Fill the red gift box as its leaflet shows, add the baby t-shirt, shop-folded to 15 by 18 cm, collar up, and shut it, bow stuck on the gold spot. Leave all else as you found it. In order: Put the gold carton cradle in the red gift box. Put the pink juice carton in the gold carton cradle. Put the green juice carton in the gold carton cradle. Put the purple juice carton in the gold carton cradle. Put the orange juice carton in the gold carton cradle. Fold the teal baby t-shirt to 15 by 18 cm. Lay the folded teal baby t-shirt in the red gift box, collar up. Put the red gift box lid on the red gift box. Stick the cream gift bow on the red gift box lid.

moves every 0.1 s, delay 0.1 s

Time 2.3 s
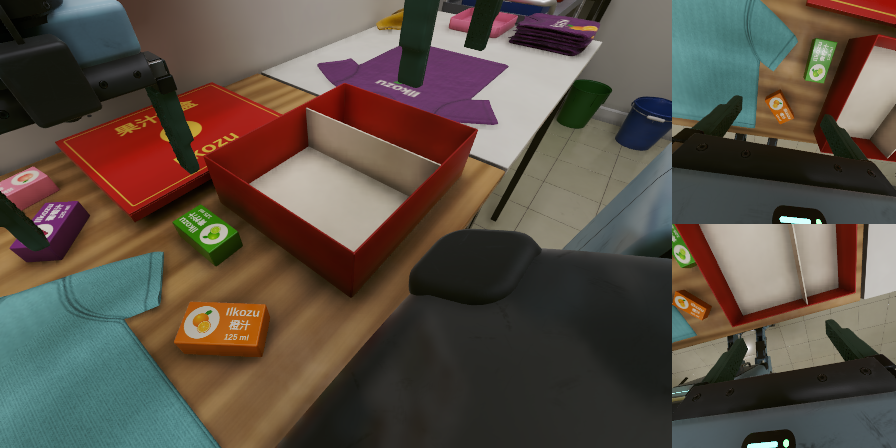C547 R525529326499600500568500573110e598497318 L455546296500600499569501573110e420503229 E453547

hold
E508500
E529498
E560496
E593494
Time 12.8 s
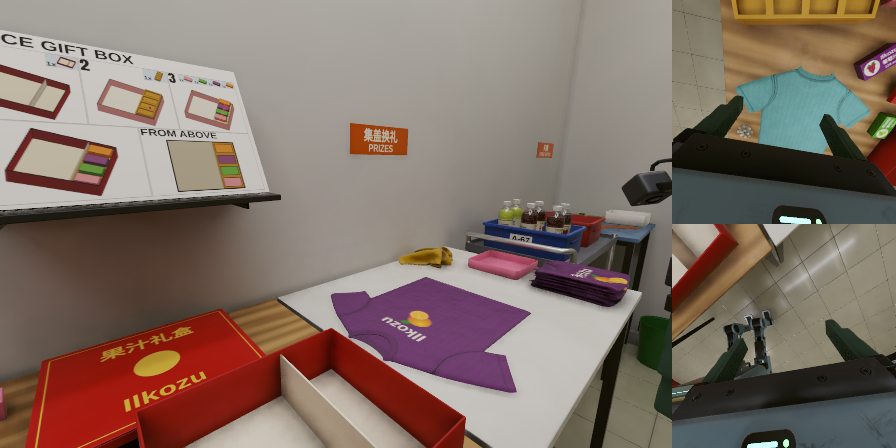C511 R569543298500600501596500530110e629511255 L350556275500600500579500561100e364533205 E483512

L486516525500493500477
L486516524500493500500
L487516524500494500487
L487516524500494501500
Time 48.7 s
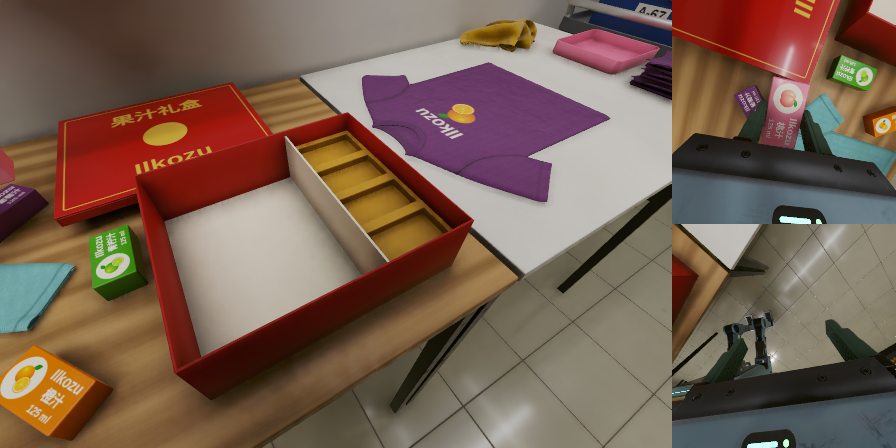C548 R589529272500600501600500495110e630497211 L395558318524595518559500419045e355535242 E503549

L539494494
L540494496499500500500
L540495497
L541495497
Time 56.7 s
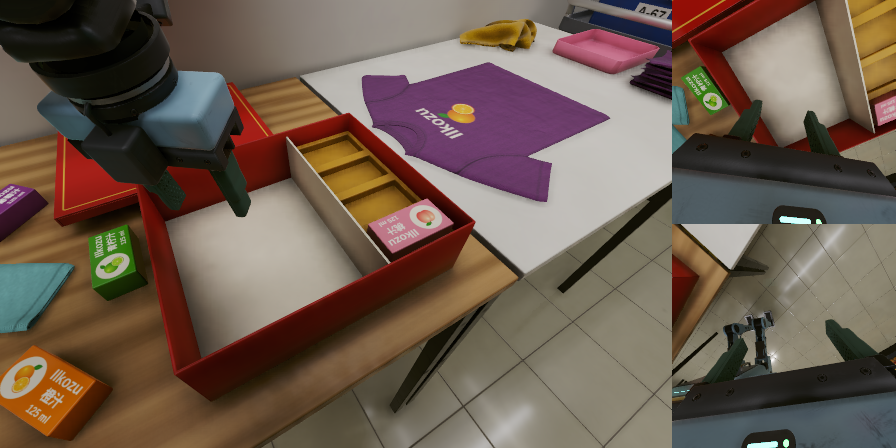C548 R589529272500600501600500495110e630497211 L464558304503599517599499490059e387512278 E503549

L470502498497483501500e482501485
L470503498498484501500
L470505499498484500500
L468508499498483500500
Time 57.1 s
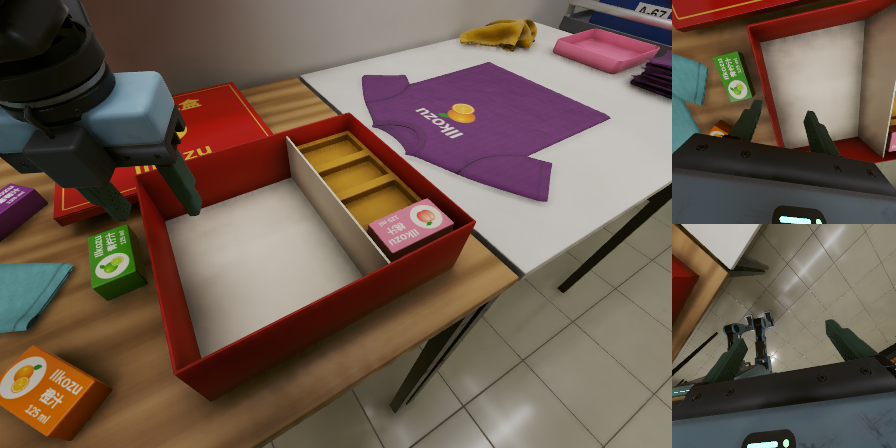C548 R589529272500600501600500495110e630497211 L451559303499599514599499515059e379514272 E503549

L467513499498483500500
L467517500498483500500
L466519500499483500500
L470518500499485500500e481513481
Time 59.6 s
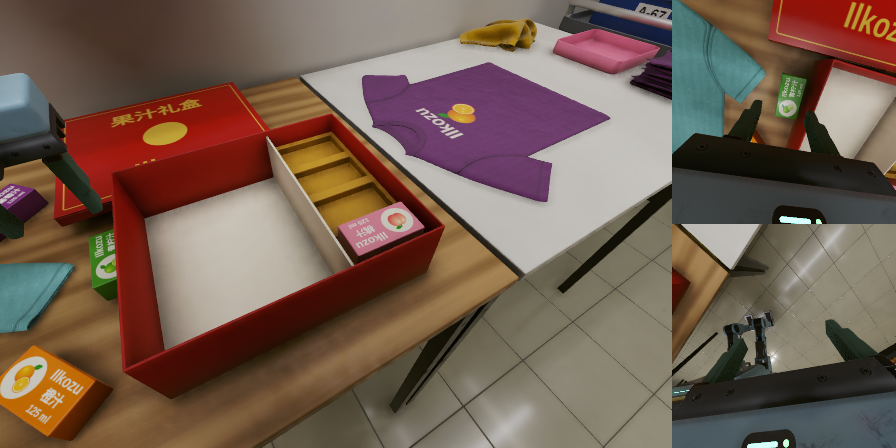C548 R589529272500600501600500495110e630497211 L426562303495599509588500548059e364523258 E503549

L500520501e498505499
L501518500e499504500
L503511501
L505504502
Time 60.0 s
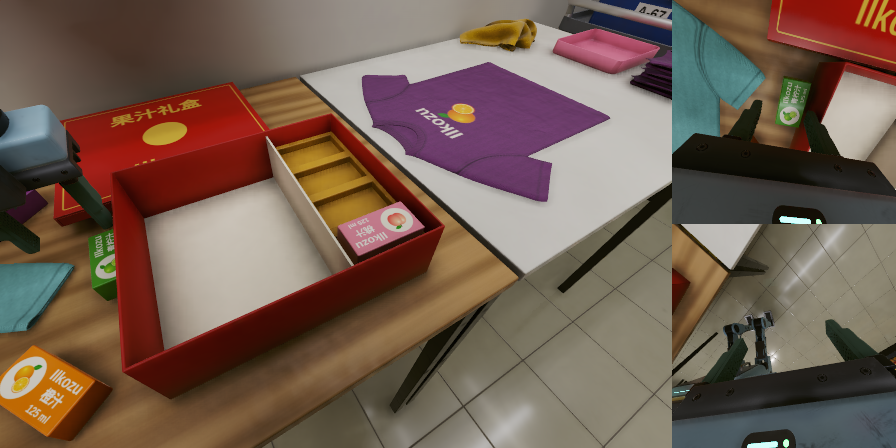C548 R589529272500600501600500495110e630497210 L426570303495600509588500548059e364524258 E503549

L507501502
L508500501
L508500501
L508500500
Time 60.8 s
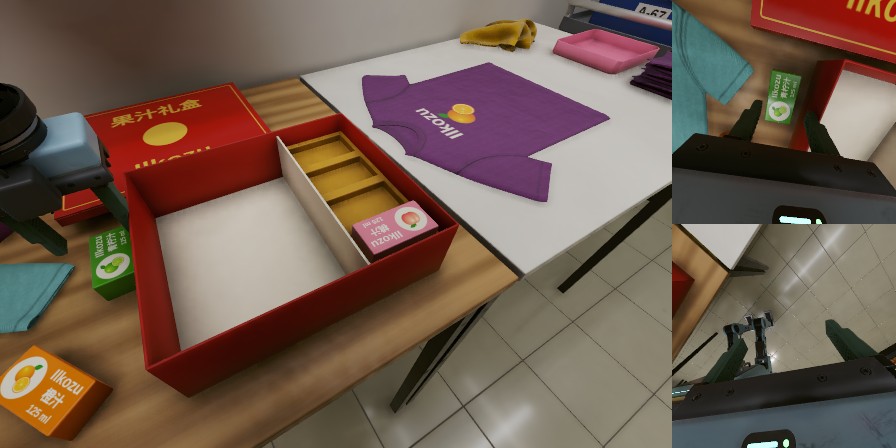C548 R589529272500600501600500495110e630497211 L432570304495599509588500548059e368522262 E503549

L508500500
L507500501
L500501501500499500500
L493503501
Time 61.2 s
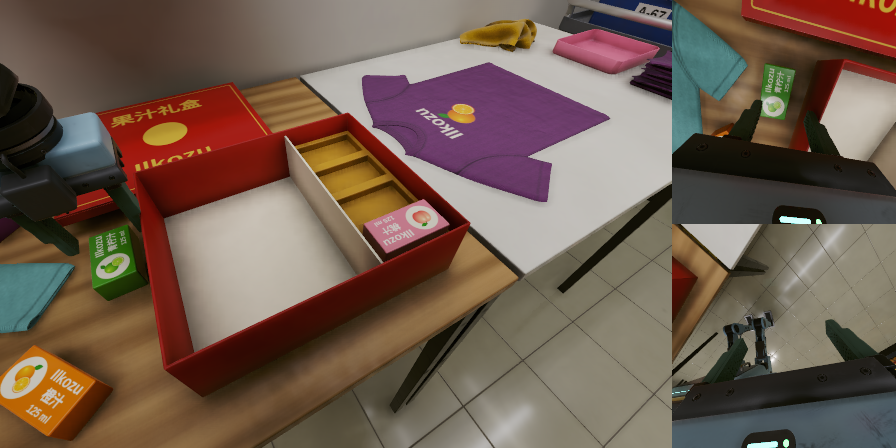C548 R589529272500600501600500495110e630497211 L435570304495599509588500548059e369522264 E503549

L490504501500498500500
L490503501
L494502501500499500500
hold
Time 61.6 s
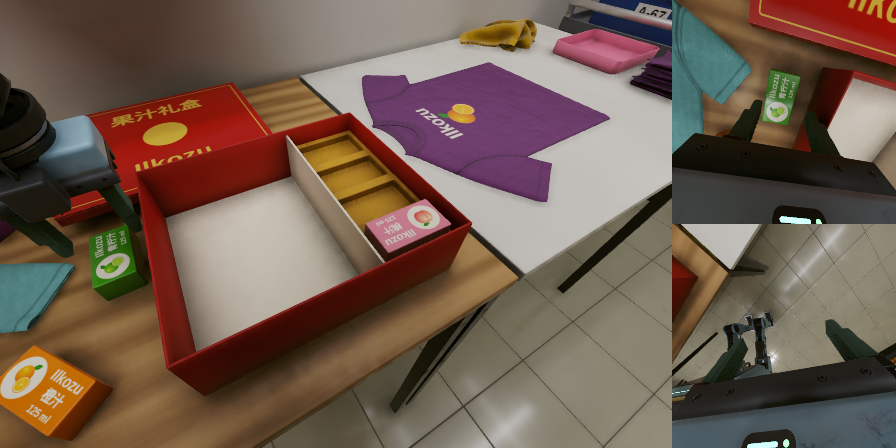C548 R589529272500600501600500495110e630497211 L431572305495599509587500550059e367524262 E503549

L499500500
hold
L500501500
L500506500
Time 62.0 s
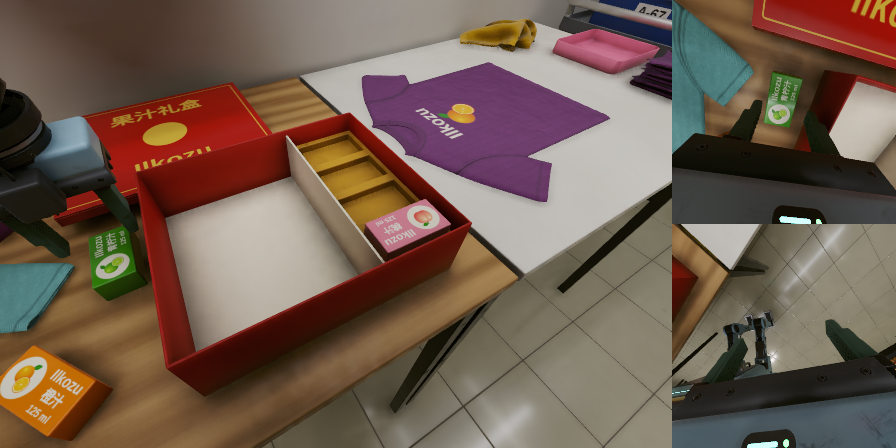C548 R589529272500600501600500495110e630497211 L431572305495599509587500550059e367524262 E503549

L498512500
L497515500
L498515501
L499513501
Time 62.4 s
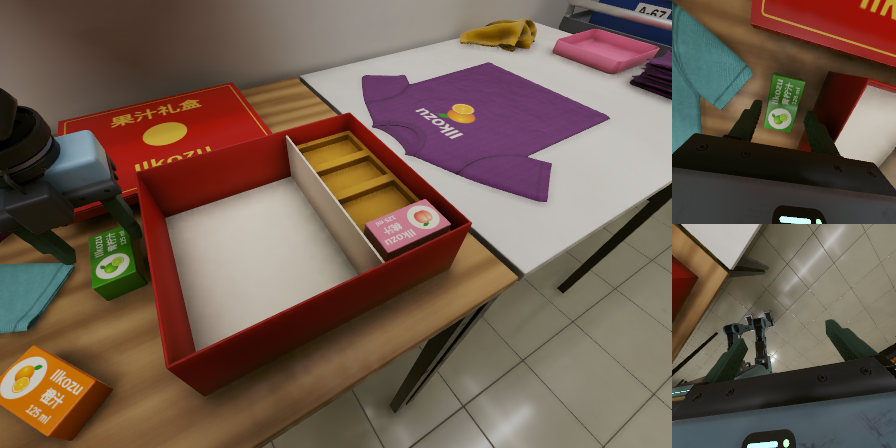C548 R589529272500600501600500495110e630497211 L430577305495599509587500550059e366526261 E503549

L499512500
L499511500
L499510500e499501499
L500507500e500500500
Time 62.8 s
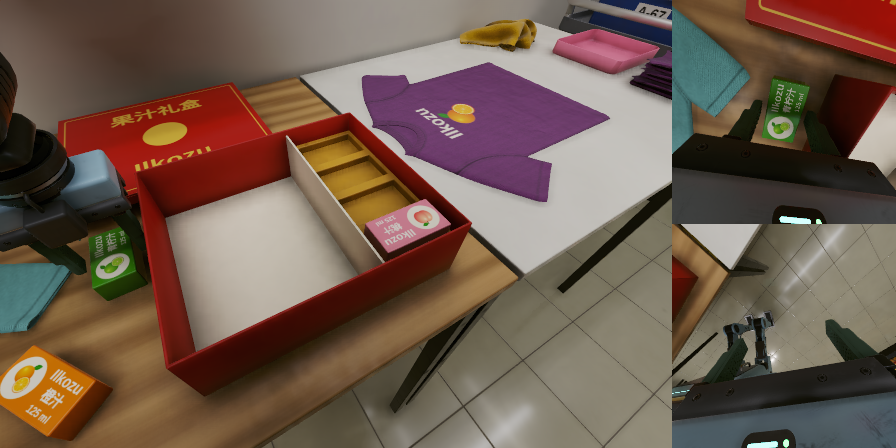C548 R589529272500600501600500495110e630497211 L430582305495600508587500550059e366528261 E503549

L500502500e499500499
Le499500499
L500500500500499500496
hold
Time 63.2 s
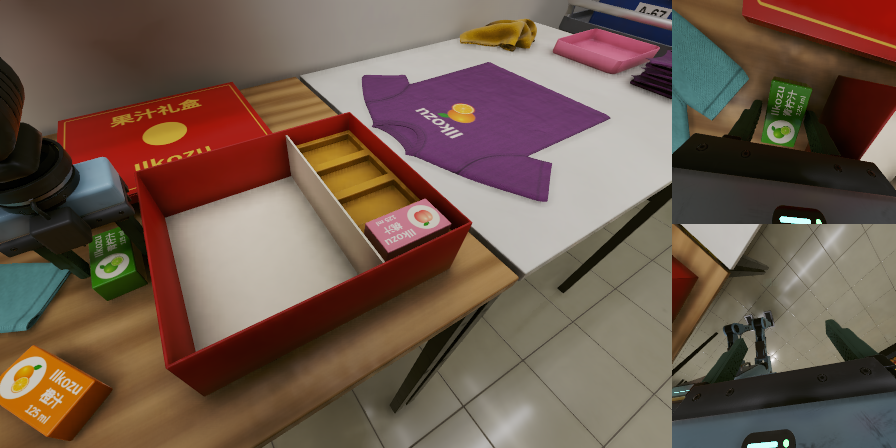C548 R589529272500600501600500495110e630497211 L430583305495599509587500550059e365528261 E503549

L500500500500500500496
hold
L500500500500500500496
hold
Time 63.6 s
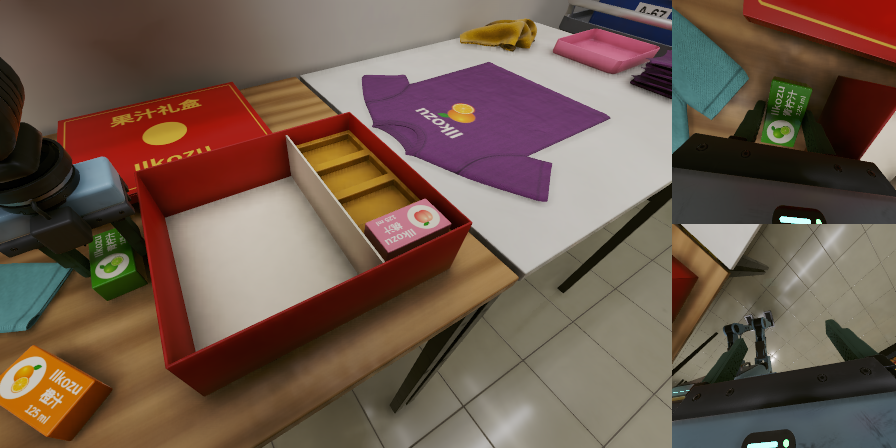C548 R589529272500600501600500495110e630497210 L430583305495599509586500551051e365528261 E503549

L500500500500500500496
hold
hold
L500500500500500500496
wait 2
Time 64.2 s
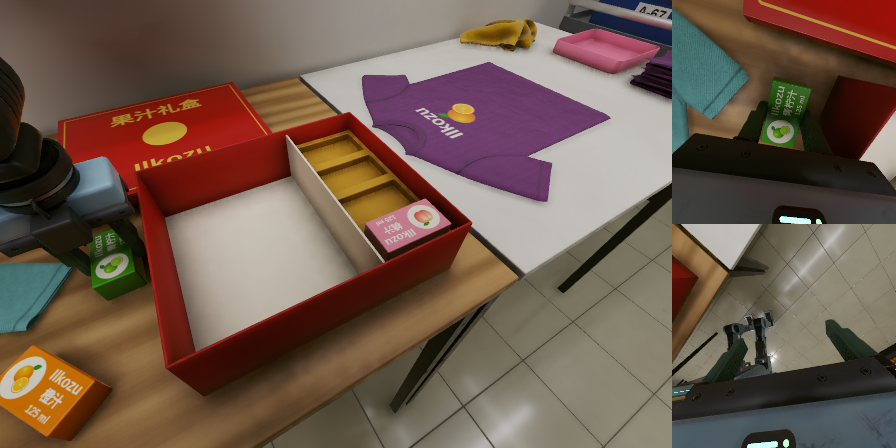C548 R589529272500600501600500495110e630497210 L430583305495599509586500551045e365528261 E503549

L500496500
L500490500
L500482500
L500475500
L499469499
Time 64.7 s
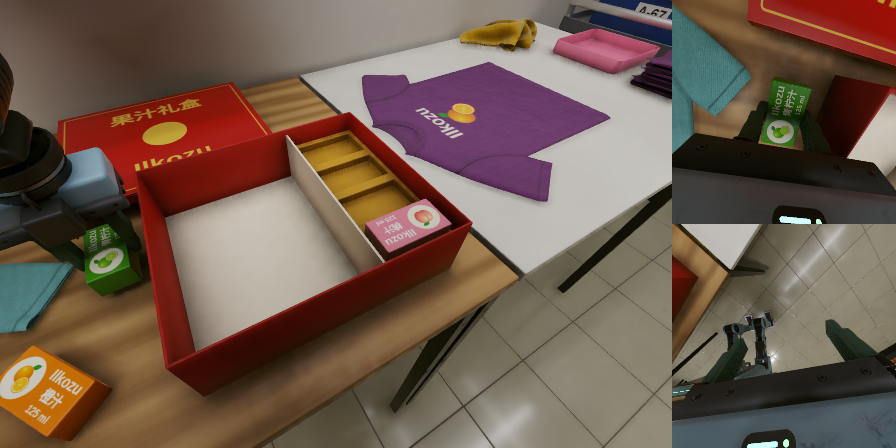C548 R589529272500600501600500495110e630497210 L430579305495599509586500551045e366527261 E503549

L499464498e502485497
L500461497e503483497
L502462497500502500500e504485499
L505472498500507500500e504489501
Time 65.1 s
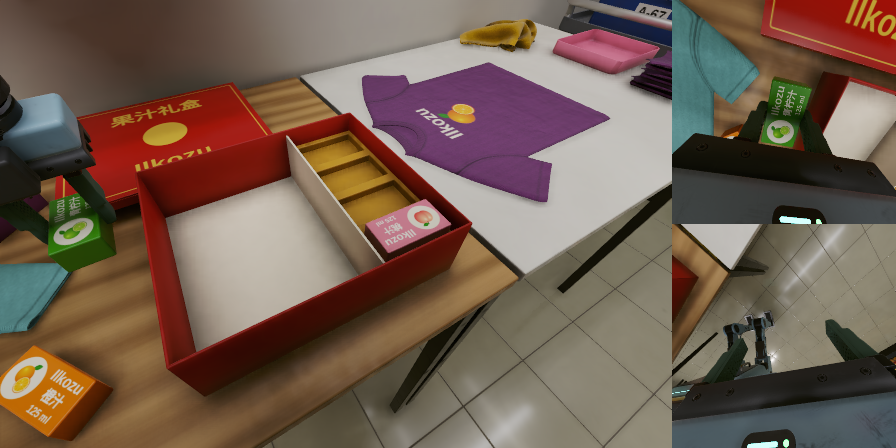C548 R589529272500600501600500495110e630497211 L429564304495599509586500551045e367521260 E503549

L509483500500512500500
L516490502500515500500
L522493504500516500500
L527494506500517500500
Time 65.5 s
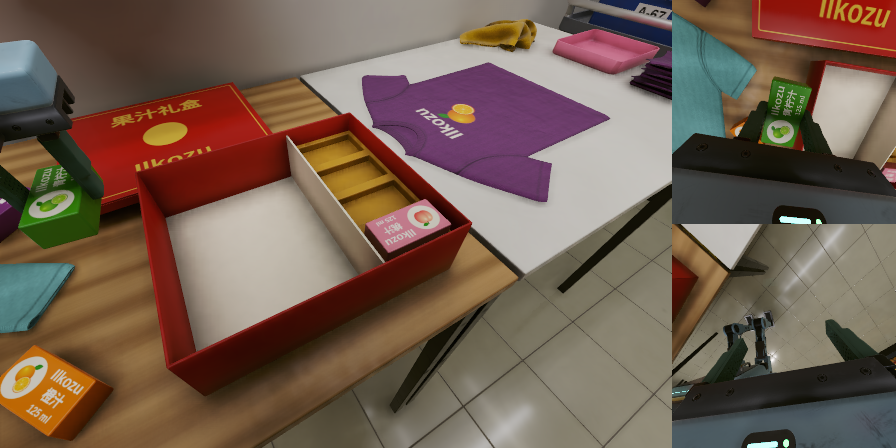C548 R589529272500600501600500495110e630497211 L435555304497599510594500534045e371516264 E503549

L529495507500517500500
L529497507500517500500
L528498506500517500500e519492516
L528499506500517500500e520493516
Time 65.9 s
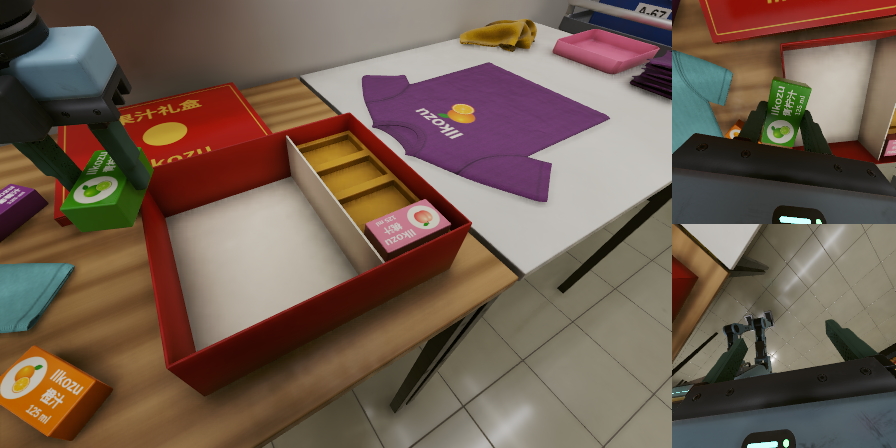C548 R589529272500600501600500495110e630497211 L447553307499600510600500508045e379513272 E503549

L529499506501516499500e519495515
L530500505501516499500e520496515
L531500505500517500500e522496516
L531500505500517500500
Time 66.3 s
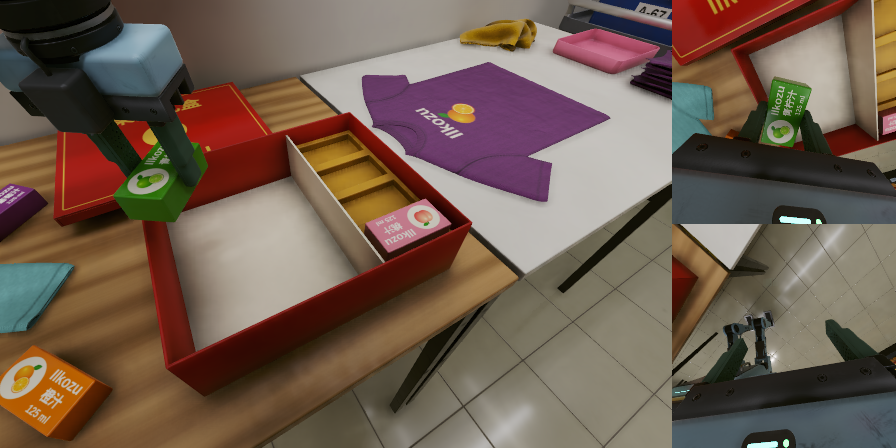C548 R589529272500600501600500495110e630497210 L460553310502599510599500483045e388511279 E503549

L532500506500517500500
L533501506500517500500
L533500506500517500500
L532500506501516500500
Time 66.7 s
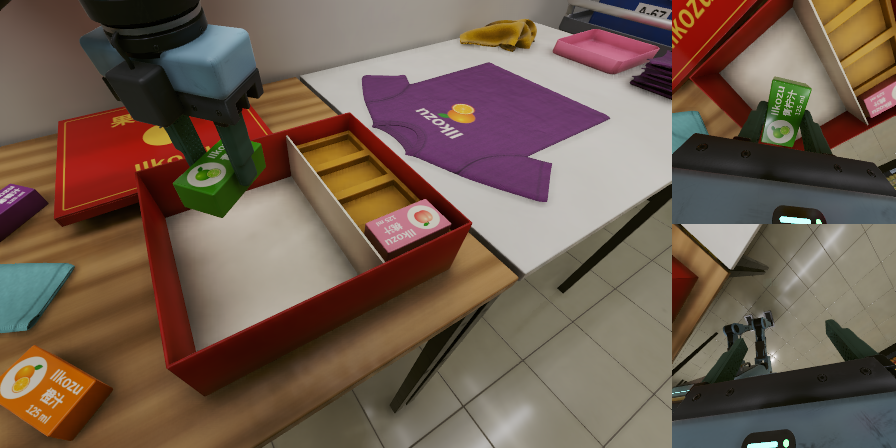C548 R589529272500600501600500495110e630497210 L474553312504600509591500458045e400511286 E503549

L532501506501516499500e526498511
L531500505500517499500
L530500505500517500500
L529501505500517500500
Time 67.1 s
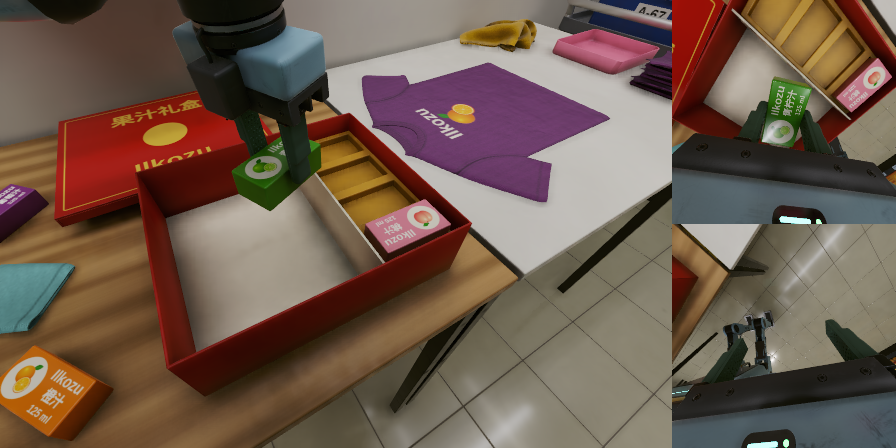C548 R589529272500600501600500495110e630497211 L488554315506600507578500437045e412511291 E503549

L527501505500516500500
L526501505501513500500
L526502506501511500500
L527503506500510500500e526501504
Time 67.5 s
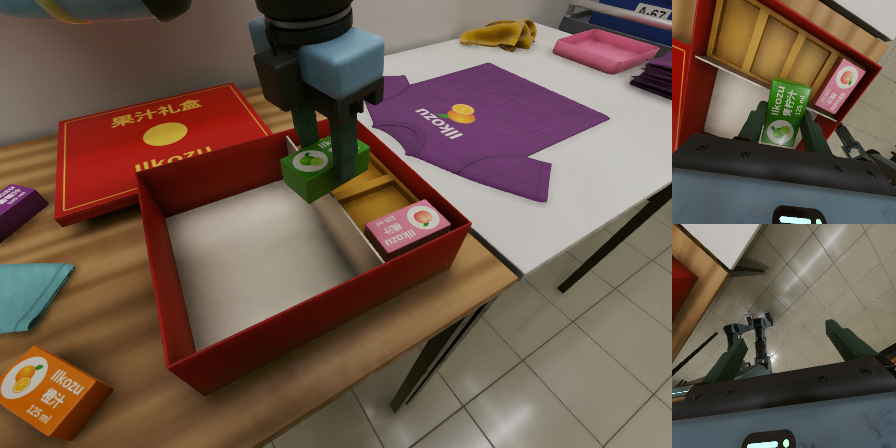C548 R589529272500600501600500495110e630497211 L500555317508600506562500421045e423513294 E503549

L526504506500509500500e525501503
L522505505500508499500e521503503
L517507504500508499500
L510510502500506500500
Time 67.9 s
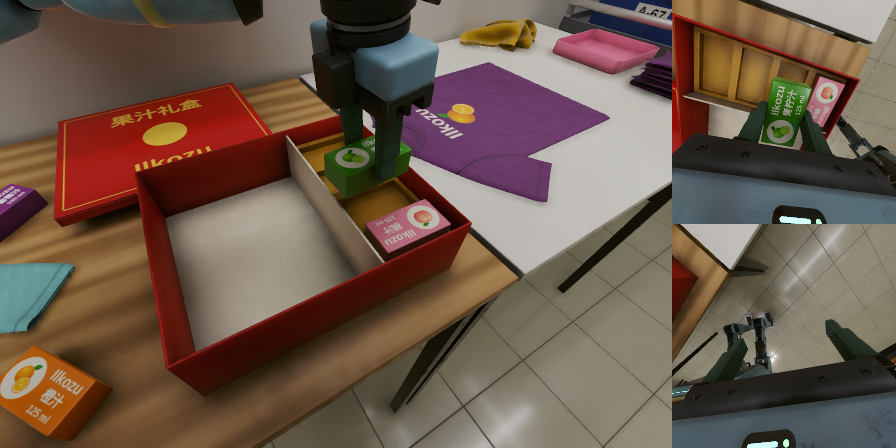C548 R589529272500600501600500495110e630497211 L510556319509600505551500414045e432514295 E503549

L505511502501503500500
L502511501
L501509500
L500505500
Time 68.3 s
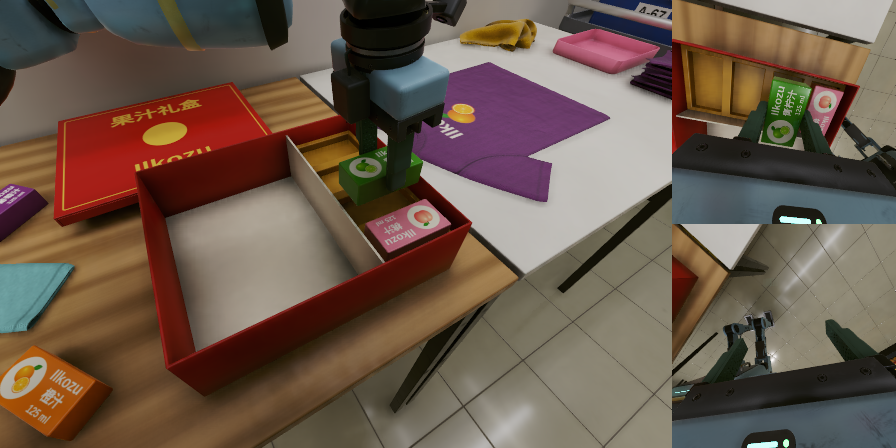C548 R589529272500600501600500495110e630497211 L512561320509599505547500412045e433517296 E503549

hold
L500500500
hold
L500500500
L500504500
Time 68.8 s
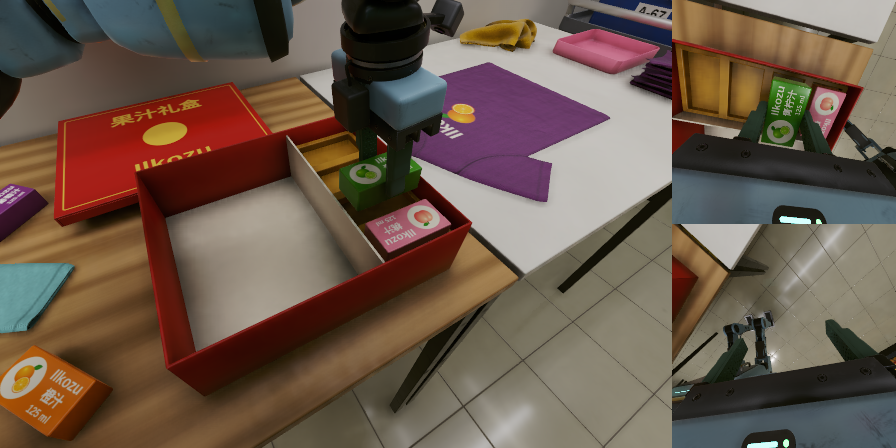C548 R589529272500600501600500495110e630497210 L512562320509599505547500412045e433517296 E503549

L499509500
L499510500
L500507500
L500506500
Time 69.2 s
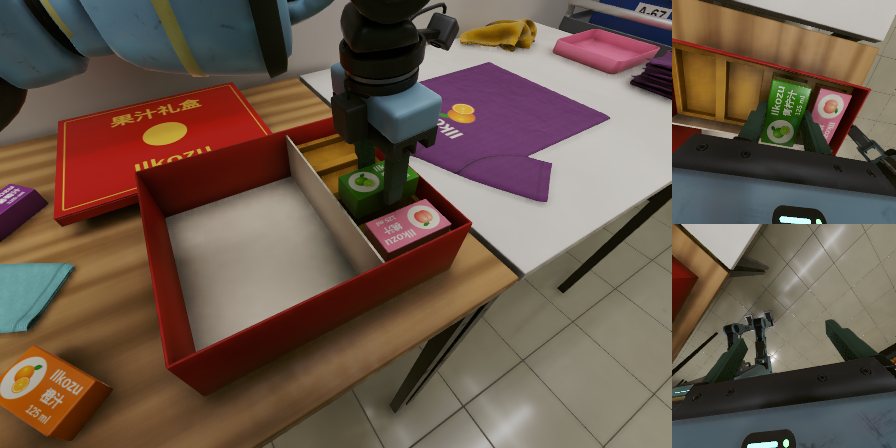C548 R589529272500600501600500495110e630497210 L512566320509599505547500412045e433519297 E503549

L500506500
L500505500
L500505500
L500505500
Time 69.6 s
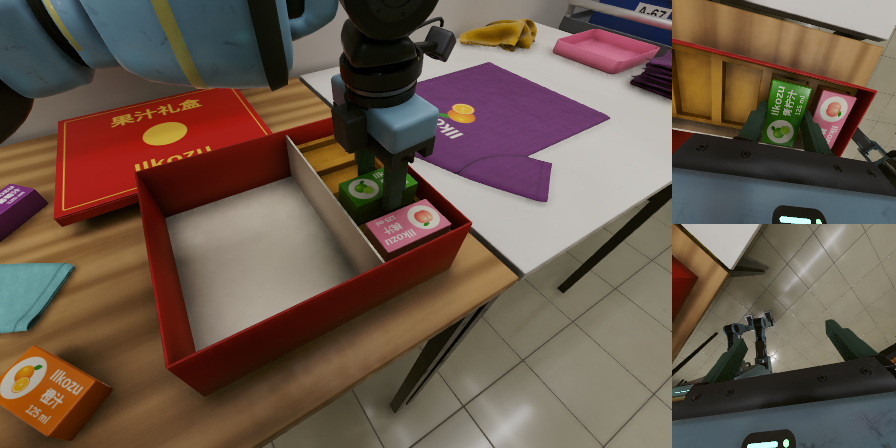C548 R589529272500600501600500495110e630497211 L512569320509599505547500412045e432520297 E503549

L500505500
hold
hold
hold
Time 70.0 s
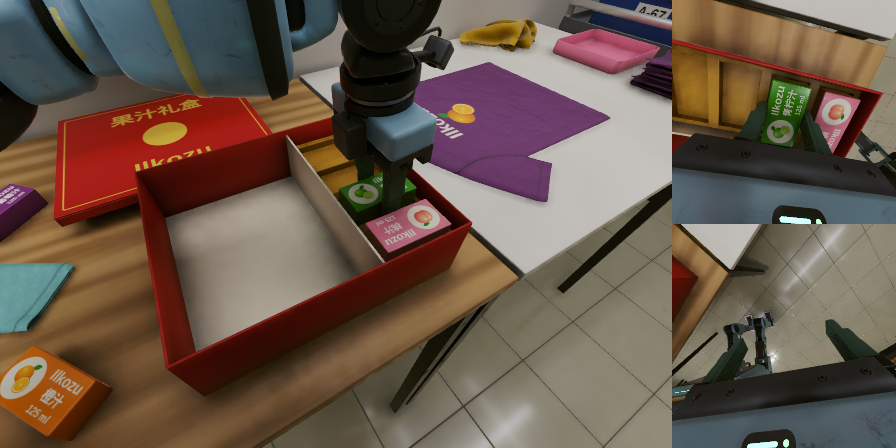C548 R589529272500600501600500495110e630497210 L512570320509599505547500412045e432521298 E503549

L500500500500501500510
L500500500500501500506
hold
hold
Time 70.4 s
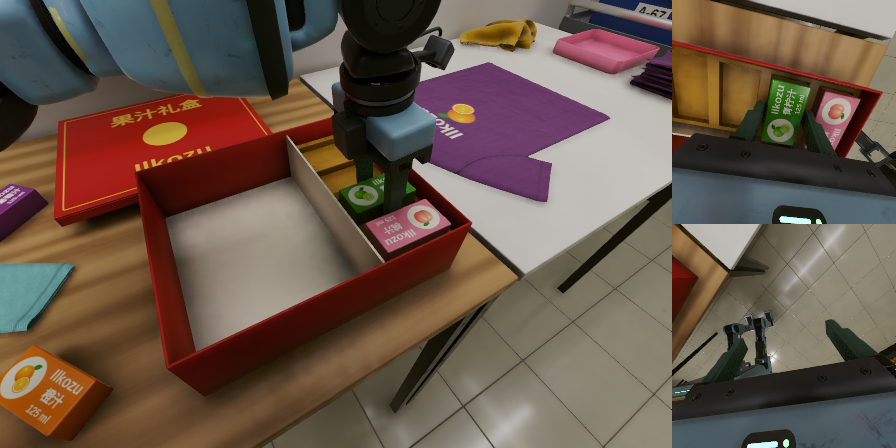C548 R589529272500600501600500495110e630497211 L512570320509599505546500411051e432521298 E503549

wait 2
L500496500
L500489500e502492498
L500481499e502489497
L500476500e502487496
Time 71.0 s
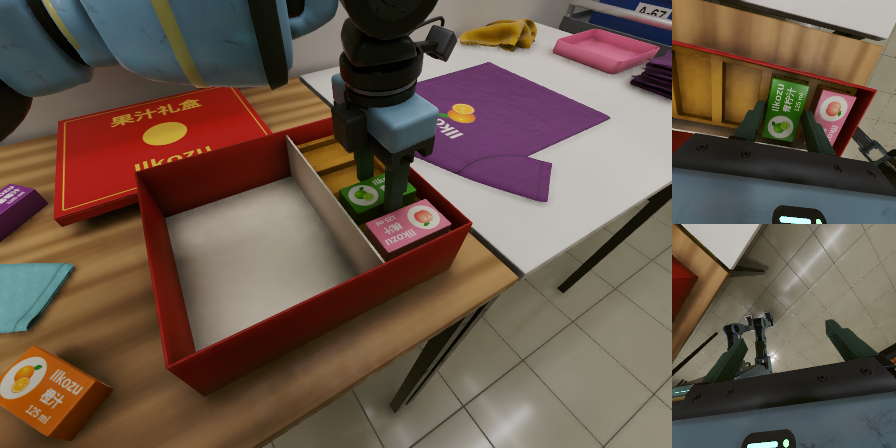C548 R589529272500600501600500495110e630497210 L512565320509599505546500411051e433518297 E503549

L500480500
L500490500
hold
hold
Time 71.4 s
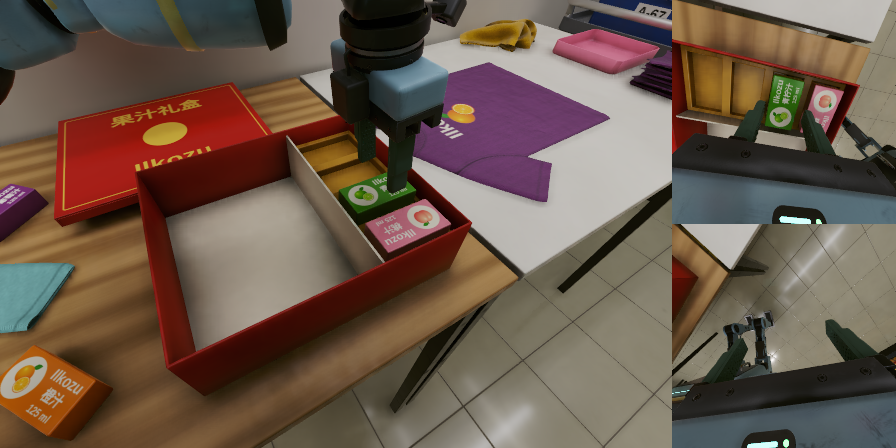C548 R589529272500600501600500495110e630497211 L512560320509599505546500411051e433516296 E503549

L492497499500498500500
L483493498500496500500
L473490498500495499500
L466489498500494499500
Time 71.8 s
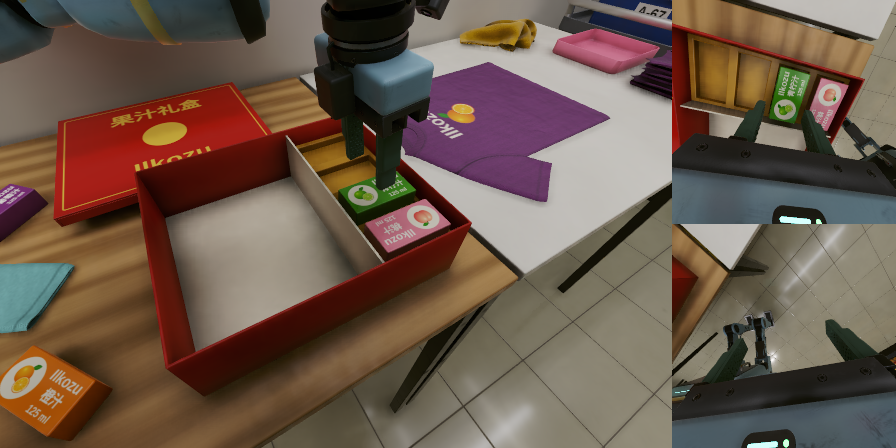C548 R589529272500600501600500495110e630497211 L505558319509599506550500414051e426515295 E503549

L462492497501493499500e463495492
L461496497501493499503e461497490
L461499497501493499500e460501489
L461499498501493498500e462503488
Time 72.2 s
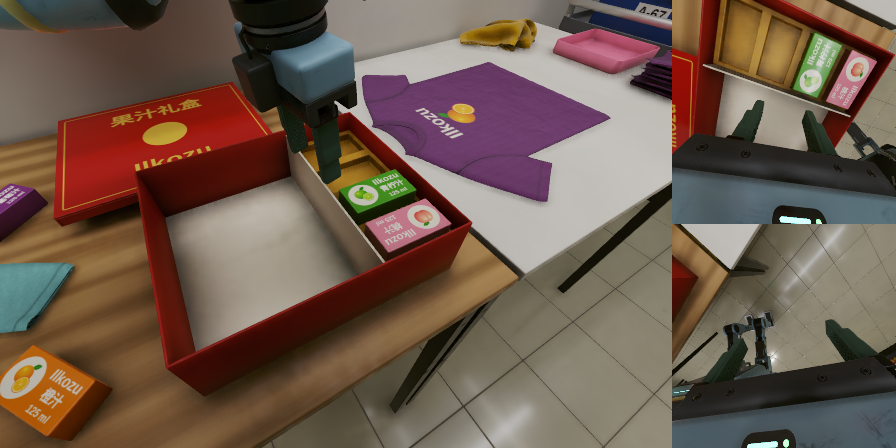C548 R589529272500600501600500495110e630497211 L489555318511599508559500419054e410514291 E503549

L461499498501493498500e463503486
L461500497501493499500
L461500497501493499500
L461500498501493499504
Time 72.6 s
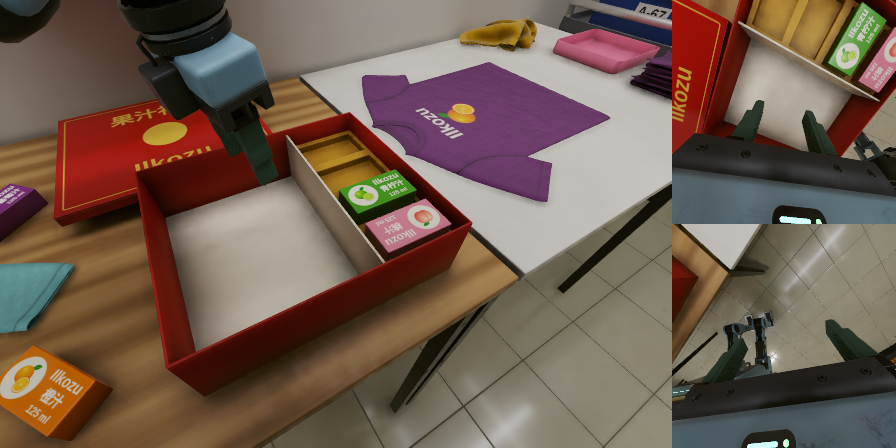C548 R589529272500600501600500495110e630497211 L472555317512599511567500426054e394516285 E503549

L461500498501493499500
L460500498501493499503e468507478
L460501498501493499500e470505476
L461500498501493499500
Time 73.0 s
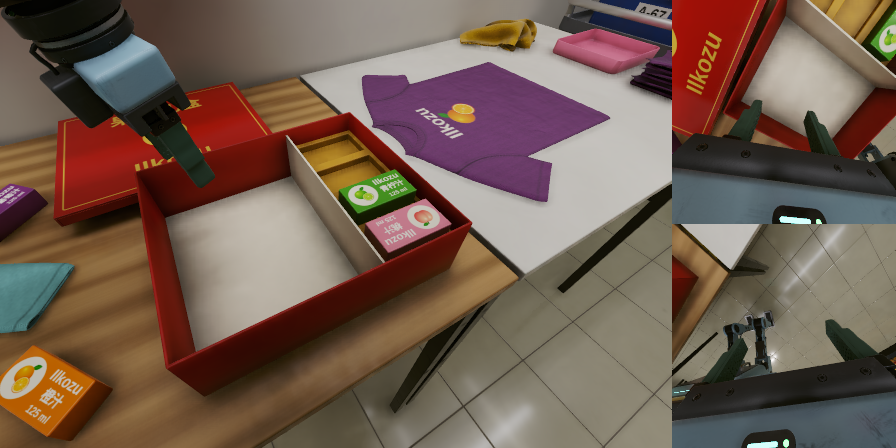C548 R589529272500600501600500495110e630497210 L454555316513598515575500434060e380519275 E503549

L461500499501493499500
L461500500501493499500
L460501499502493499500
L460502499502493499500
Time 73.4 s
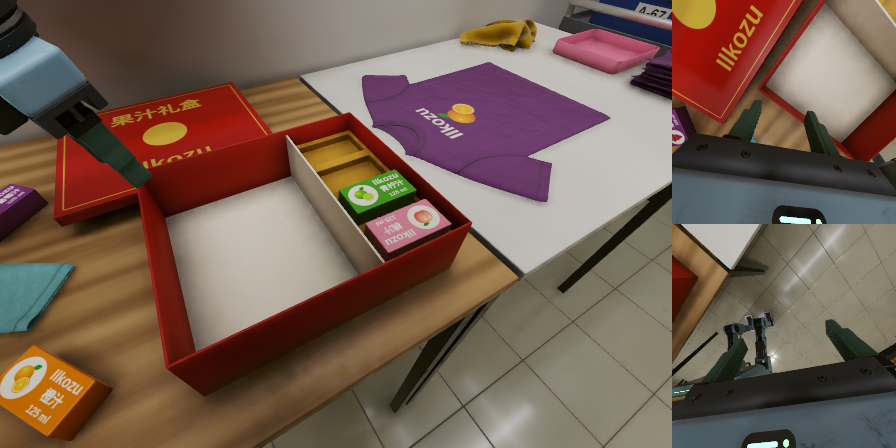C548 R589529272500600501600500495110e630497210 L437555316513597518582500442060e368524264 E503549

L459504500502492499500
L459506500502492499500e482510472
L458507500502492500500e483510471
L459508501501492500500e485511473
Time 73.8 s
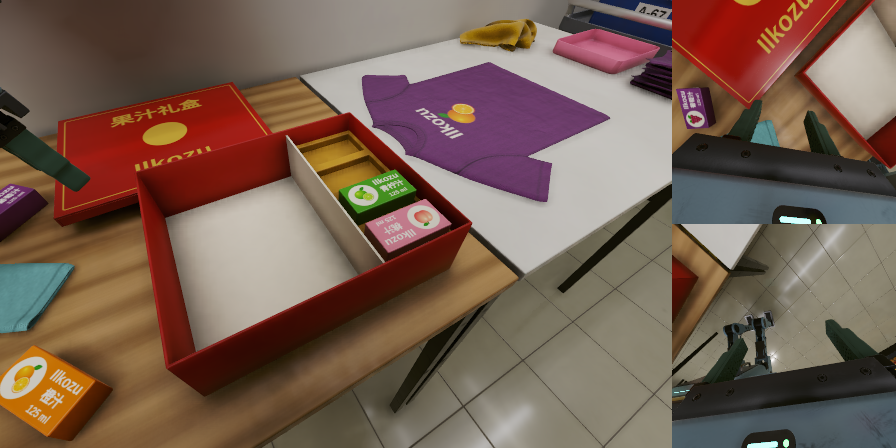C548 R589529272500600501600500495110e630497211 L419557316512597523588500452060e360529252 E503549

L460510502501492499500
L461511502502492499500
L463511503502492499500
L466510504502493500500
